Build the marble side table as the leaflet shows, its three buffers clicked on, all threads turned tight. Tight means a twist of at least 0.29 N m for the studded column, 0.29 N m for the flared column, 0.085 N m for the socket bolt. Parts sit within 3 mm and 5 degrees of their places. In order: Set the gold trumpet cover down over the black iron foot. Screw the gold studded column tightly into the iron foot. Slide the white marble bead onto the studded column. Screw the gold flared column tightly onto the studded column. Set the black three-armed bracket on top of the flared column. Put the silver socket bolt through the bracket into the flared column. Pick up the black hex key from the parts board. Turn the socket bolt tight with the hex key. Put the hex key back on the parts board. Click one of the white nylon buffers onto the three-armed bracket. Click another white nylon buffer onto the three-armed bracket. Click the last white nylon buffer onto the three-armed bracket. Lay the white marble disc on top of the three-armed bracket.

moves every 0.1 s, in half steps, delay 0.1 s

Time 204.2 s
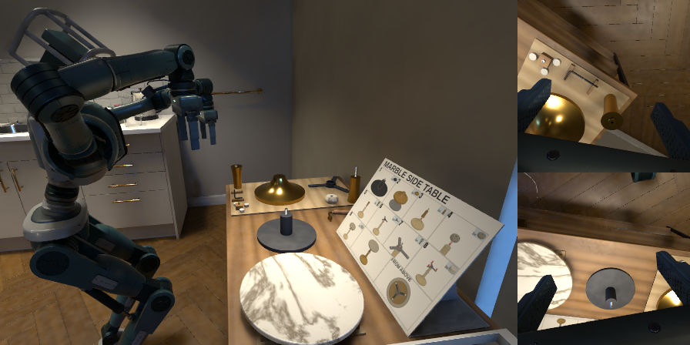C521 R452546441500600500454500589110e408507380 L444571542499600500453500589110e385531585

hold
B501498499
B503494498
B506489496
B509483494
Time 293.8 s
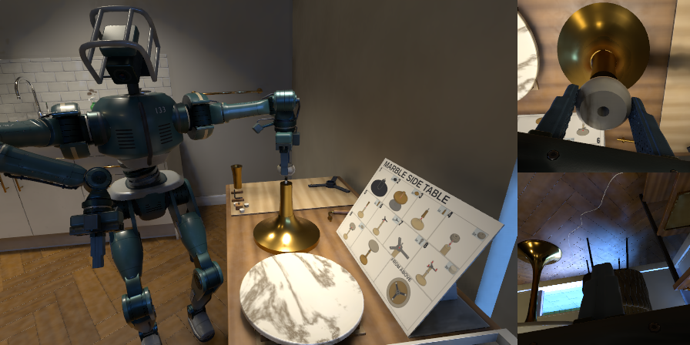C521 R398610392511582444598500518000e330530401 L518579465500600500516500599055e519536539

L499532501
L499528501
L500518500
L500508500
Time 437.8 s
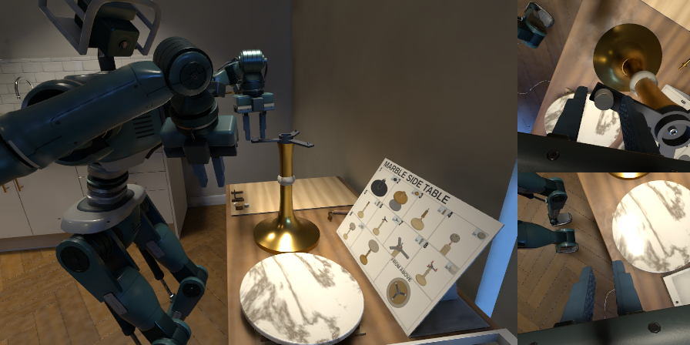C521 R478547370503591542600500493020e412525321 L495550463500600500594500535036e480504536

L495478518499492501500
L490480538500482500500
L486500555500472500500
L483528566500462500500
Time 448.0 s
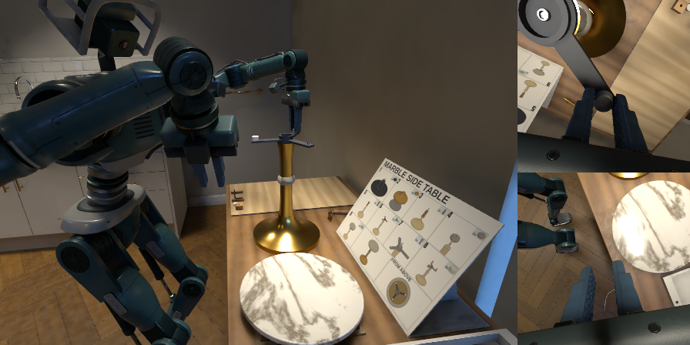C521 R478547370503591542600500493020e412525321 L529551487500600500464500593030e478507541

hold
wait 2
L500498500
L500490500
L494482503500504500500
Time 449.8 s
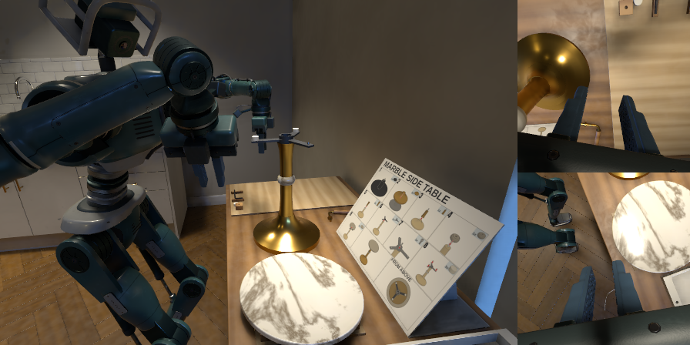C521 R478547370503591542600500493020e412526321 L499575504500600500523500597036e461519569

L451586530500534500500e461524532
L449586530500536500500
L450586529500536500500
L451584530501534501500
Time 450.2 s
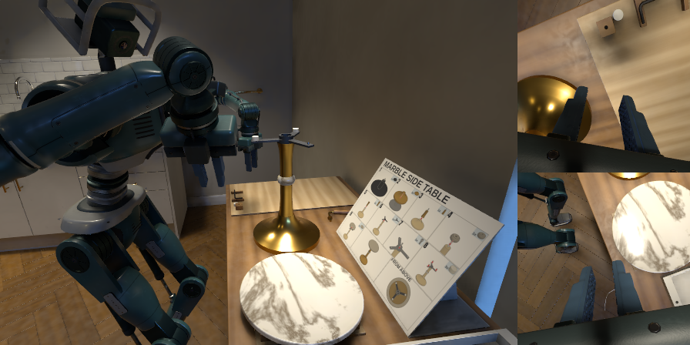C521 R478547370503591542600500493020e412526321 L486597511500600499552500586036e450527577

L451586530501536501500
L451584530500536500500
L453580529500532500500
L459566523500526500500
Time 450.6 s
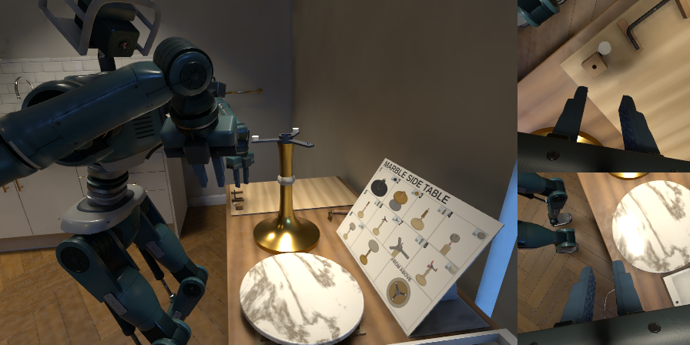C521 R478547370503591542600500493020e412526321 L475616518500600500573501569036e443533580

L471548517500520500500
L484528510501512499500
L493512504
L499502501500502500500
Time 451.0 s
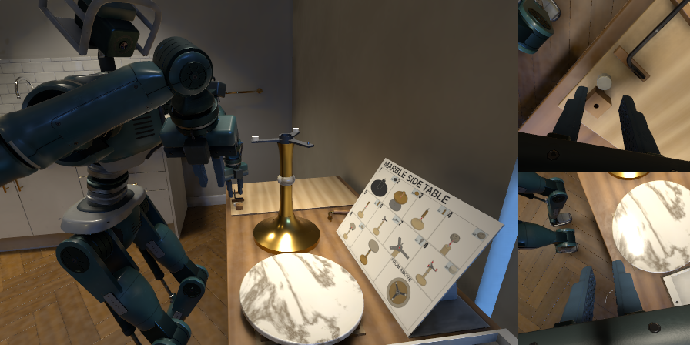C521 R478547370503591542600500493020e412526321 L470625521500600500581500558036e441535581

L500500500
hold
L500502500500502500500
L500504500500508500500
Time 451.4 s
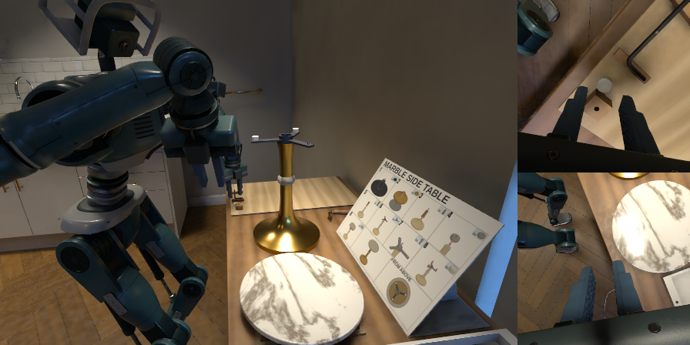C521 R478547370503591542600500493020e412526321 L470625521500600500582500558036e441535581

L500508503500518500500e506496497
L500512503500528500500
L500520503500528500500
L500534503500520500500
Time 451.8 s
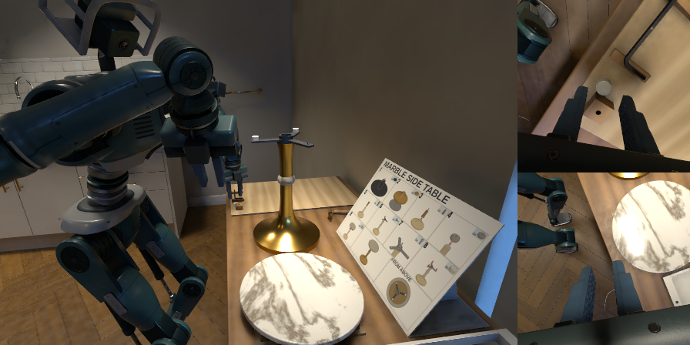C521 R478547370503591542600500493020e412525321 L470627522500600500590500544036e442535581

L500542500500512500500
L499534501
L500518500
L500508500500500500500
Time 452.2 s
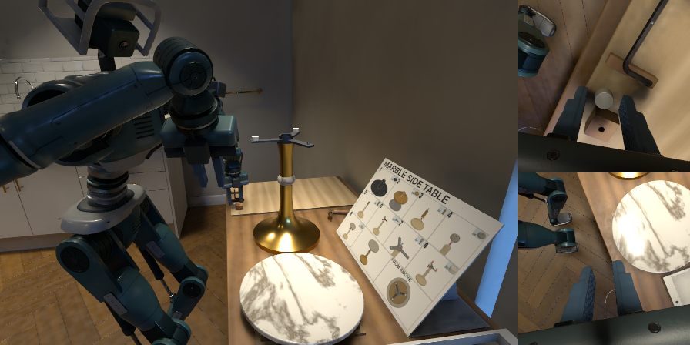C521 R478547370503591542600500493020e412525321 L470634522500600500593500537036e445537579

hold
hold
L500498500500500500464
L500500500
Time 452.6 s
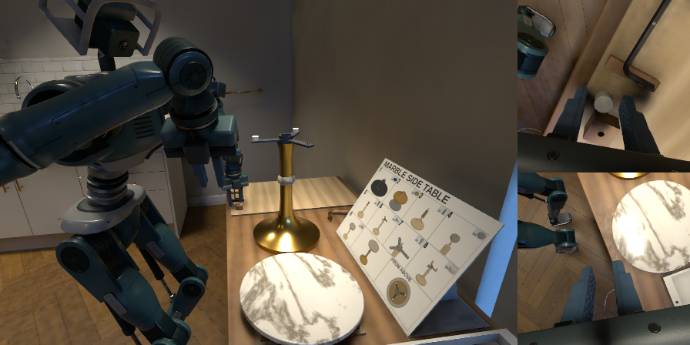C521 R478547370503591542600500493020e412525321 L470635522500600500593500537036e445538579

hold
hold
hold
hold
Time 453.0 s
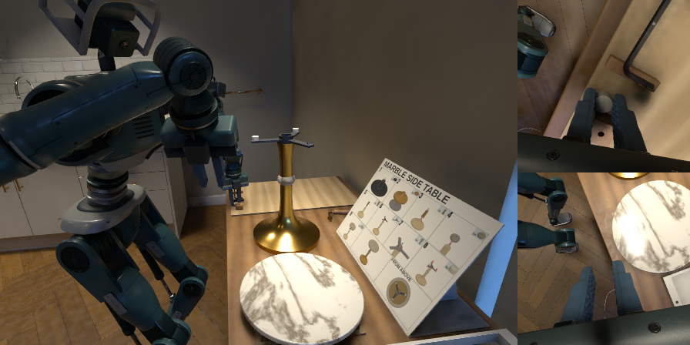C521 R478547370503591542600500493020e412525321 L470635522500600500593500537019e445538579

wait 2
L500488500
L503474497
L507454490
L514434480
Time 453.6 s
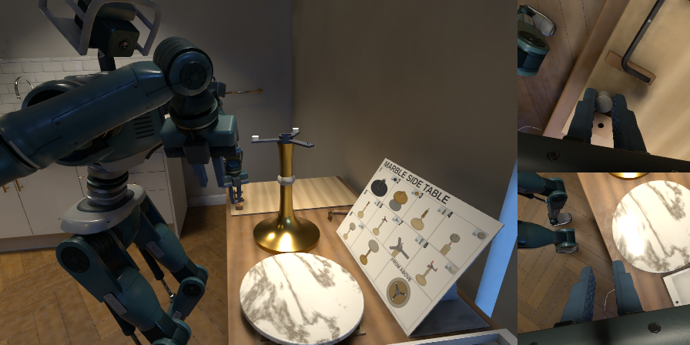C521 R478547370503591542600500493020e412525321 L470630521500600500593500537019e444536580

L526418469
L532412461e527474488
L535410455e537472481
L536406454e539472479
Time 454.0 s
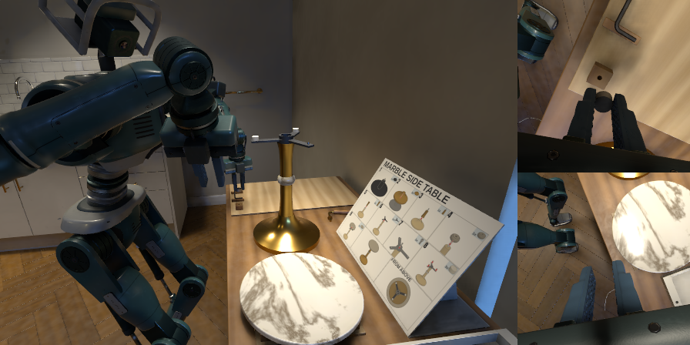C521 R478547370503591542600500493020e412525321 L477610513500600500593500537019e449530578

L537408455e540472475
L537408455e541466474
L537408455e540464470
L536408454e540464467
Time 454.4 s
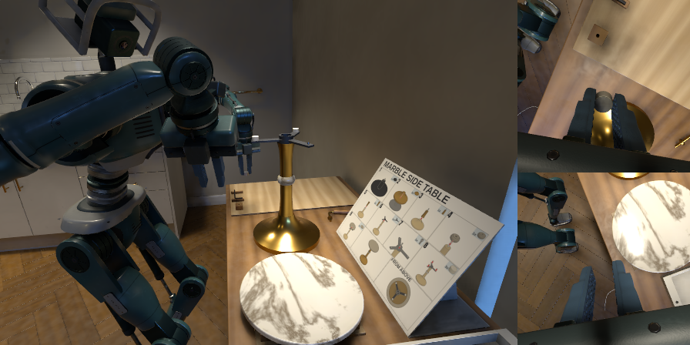C521 R478548370503591542600500493020e412526321 L486590503500600500593500537019e458523572

L536408454e540460461
L536408454
L537410455500502500500
L537408455
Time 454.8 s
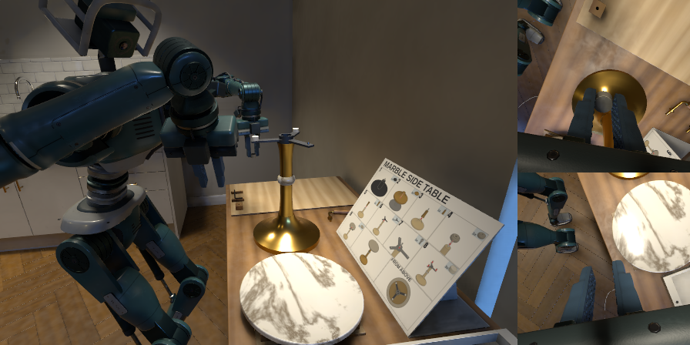C521 R478547370503591542600500493020e412526321 L494569493500600500593500536019e466514563

L536408454
L536408454
L537410455e523452447
L539412454e521450441
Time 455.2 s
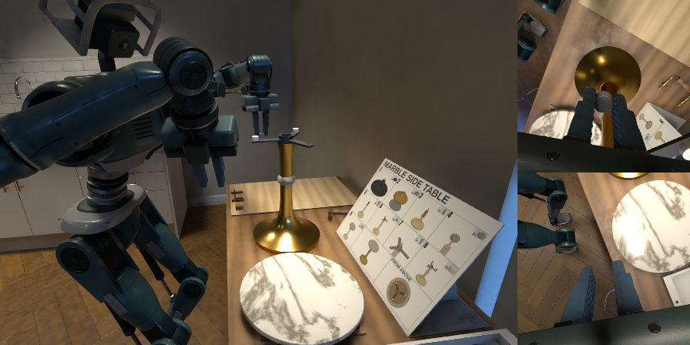C521 R478547370503591542600500493020e412526321 L502549483500600500593500536019e473505551

L543426447499500499500
L549446439
L558470430
L565488423
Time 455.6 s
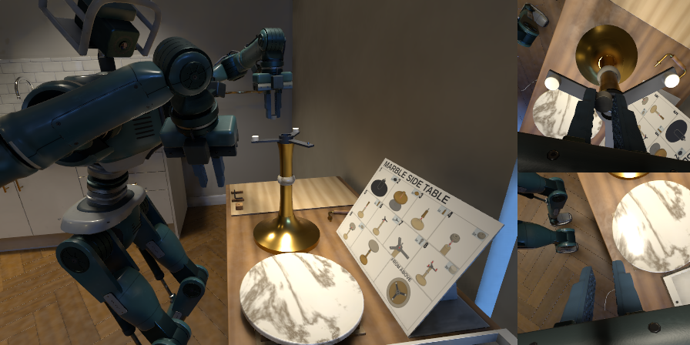C521 R478547370503591542600500493020e412526321 L513536469499600500593501536019e478498534

L569498416
L569502416
L562512426
L550520440
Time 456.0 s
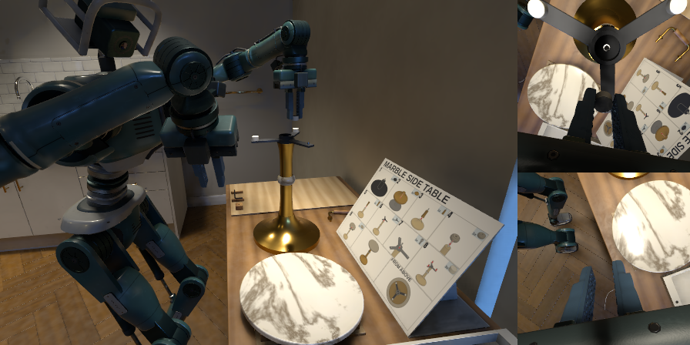C521 R478547370503591542600500493020e412526321 L527536452499600500593501536019e482499509

L535524461
L519524482
L509516494
L503506500500502500500
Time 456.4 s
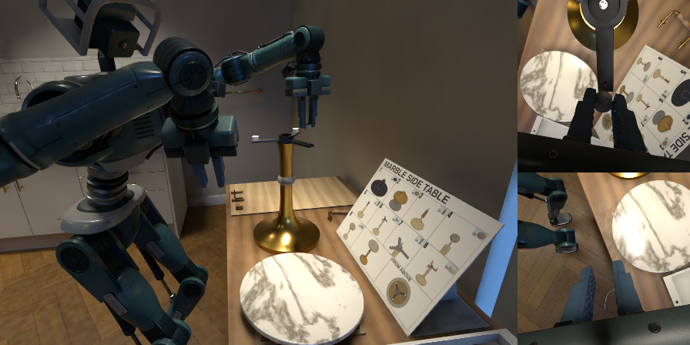C521 R478547370503591542600500493020e412526321 L532540446500600500593500536019e482501500

hold
hold
L501512499e500498500
L504524496
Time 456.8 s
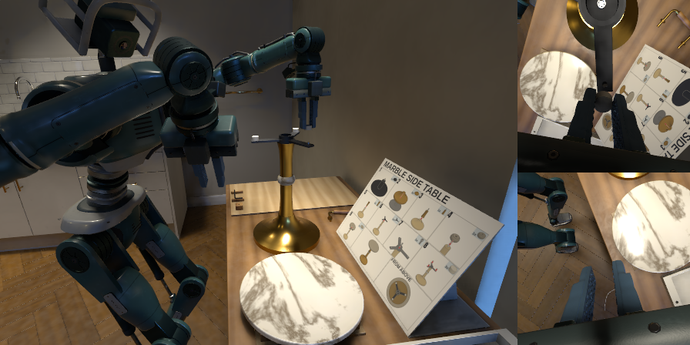C521 R478547370503591542600500493020e412526321 L532541446500600500594500535019e482501499

L507532493
L507536493
L504530496
L501522499
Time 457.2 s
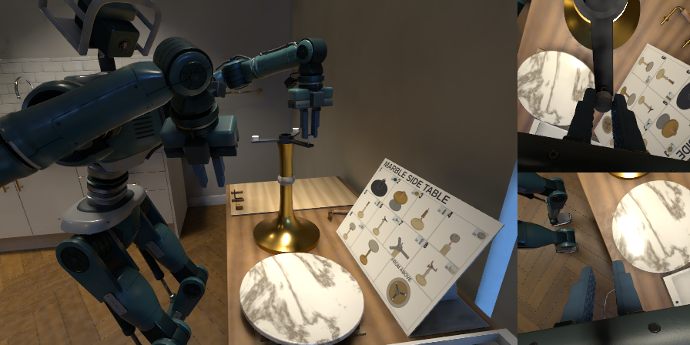C521 R478547370503591542600500493020e412526321 L534548444500600500594500535019e483505499

L501516501
L501512501
hold
hold
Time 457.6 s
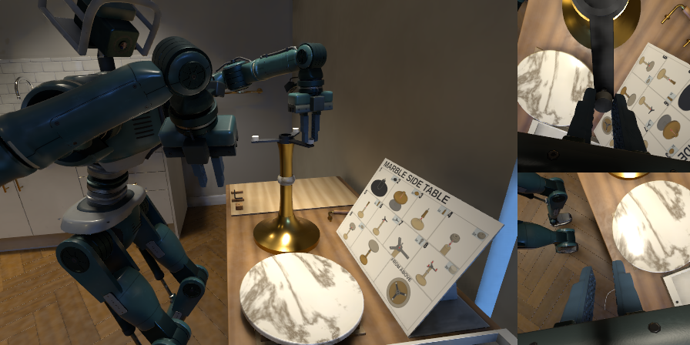C521 R478547370503591542600500493020e412526321 L534550444500600499594500535019e483506499

hold
hold
L500500503
L500494503
L500492503
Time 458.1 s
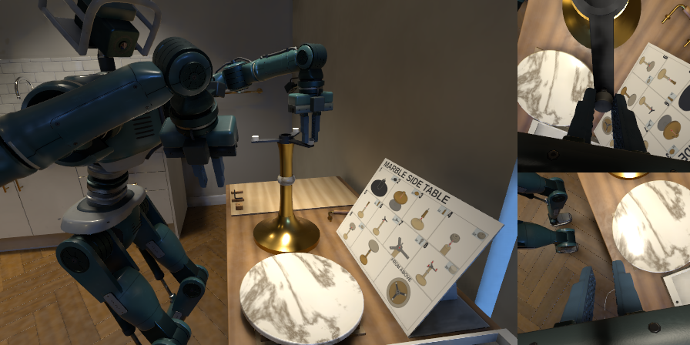C521 R478548370503591542600500493020e412526321 L534550445500600500594500535019e483506499

L499494501
L499500501
L501508501
L501512501
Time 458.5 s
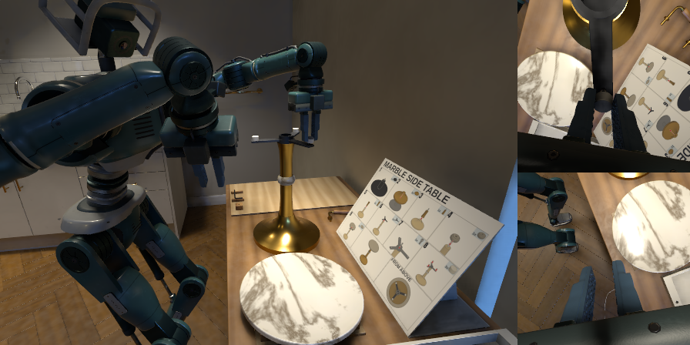C521 R478547370503591542600500493020e412526321 L534549445500600500594500535019e483505499

L500510500
hold
hold
L500502500
L500496500
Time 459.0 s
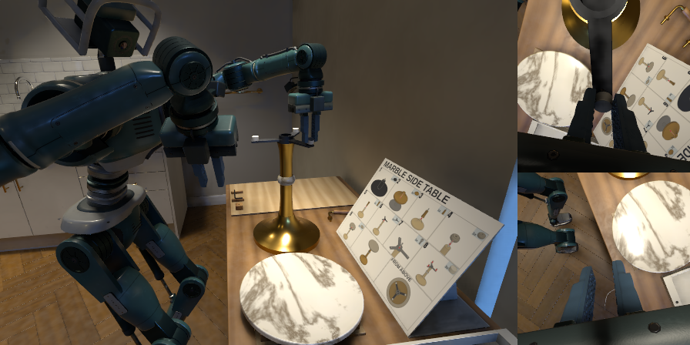C521 R478547370503591542600500493020e412526321 L534550445500600500594500535019e483506499

L499494501
L499494501
L499500501
L500508500
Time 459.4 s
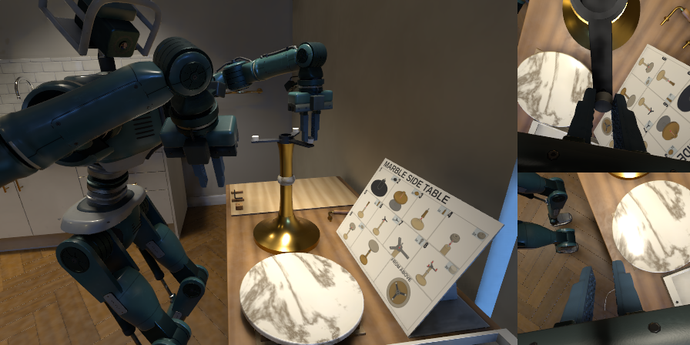C521 R478547370503591542600500493020e412526321 L534549445500600500594500535019e483506500

L501510501
L501510501
hold
hold
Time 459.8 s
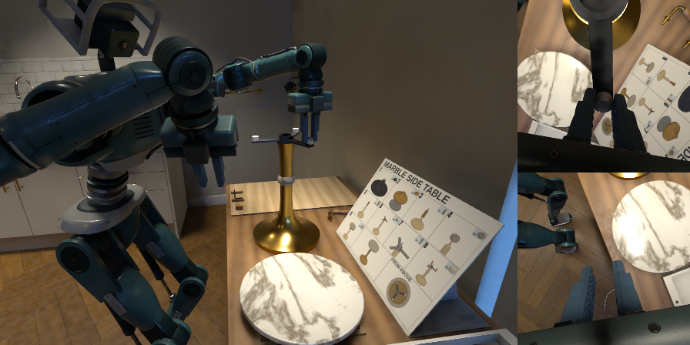C521 R478547370503591542600500493020e412526321 L534550445500600499594500535019e483506500

L501502501
L501496501
L501494499
L501494496
L501500496
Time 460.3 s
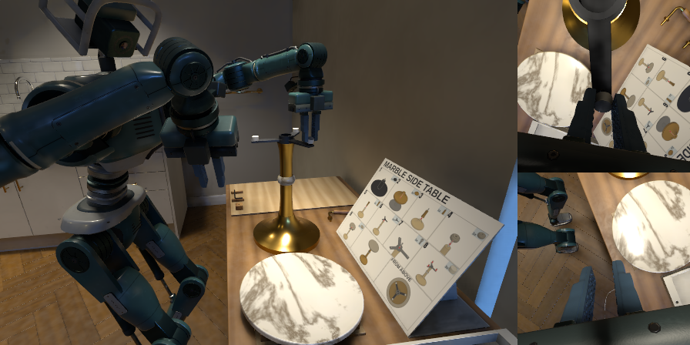C521 R478547370503591542600500493020e412526321 L534549445500600500594500535019e483506499

L500508497
L501512499
L500510500
L500508500
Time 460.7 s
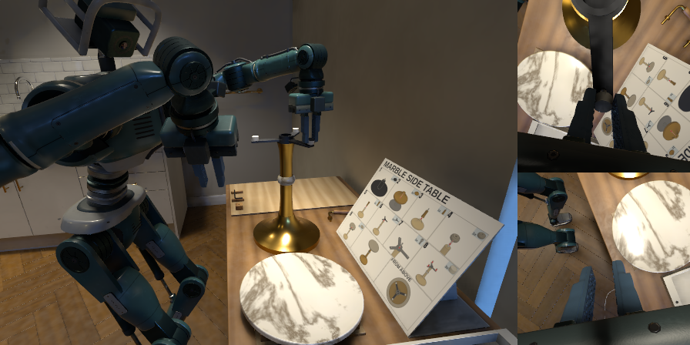C521 R478547370503591542600500493020e412526321 L534550445500600500594500535019e483506499

hold
hold
L500502500
L500496500
L499492501
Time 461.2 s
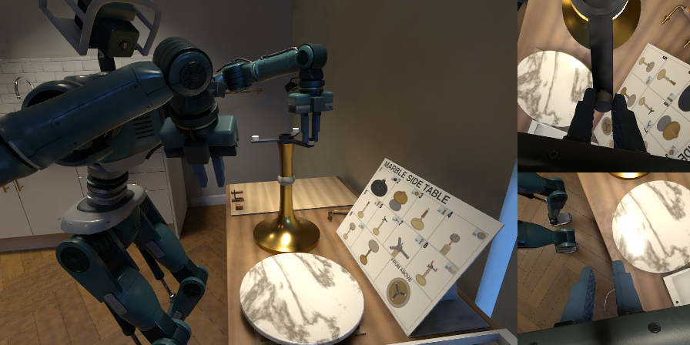C521 R478547370503591542600500493020e412526321 L534550445500600500594500535019e483506499

L496492501
L499500501
L500508500
L500512500
